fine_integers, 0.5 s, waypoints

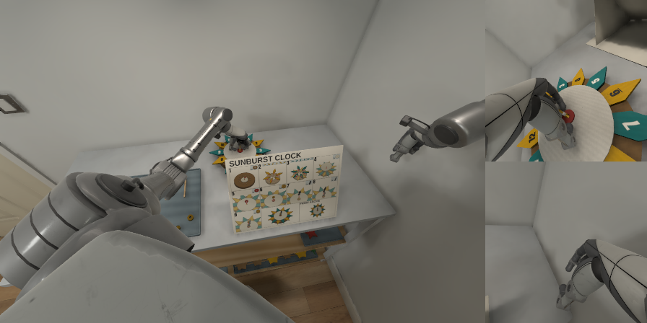R 761 -130 1111, 1 14 -99, 99 -10 0, 17, tips 16 28 122, 18 74 124, 7 47 80, -11 44 72. L 652 439 896, -2 -2 -100, -70 71 0, 18, tips 16 -27 123, 17 -76 123, 6 -47 78, -11 -44 69. Base. Head 35 48. Camera 122 46 1548, 54 38 -75, 57 -82 0
76095,-13035,111106,-22597,-20351,-1595,1657,1588,2759,12237,1764,7387,12358,653,4685,8018,-1078,4364,7159,65201,43939,89639,11851,-28843,211,1813,1576,-2699,12265,1725,-7573,12334,647,-4690,7776,-1068,-4363,6912,0,0,0,6115,8405

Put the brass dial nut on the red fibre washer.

76085,-13043,111112,-22591,-20346,-1607,1672,1607,2823,12249,1733,7315,12346,641,4740,8004,-1078,4346,7186,65188,43934,92095,11851,-28843,210,1895,1577,-2626,12277,1735,-7476,12336,647,-4722,7968,-1068,-4366,7147,2,-2,-2,6131,8407
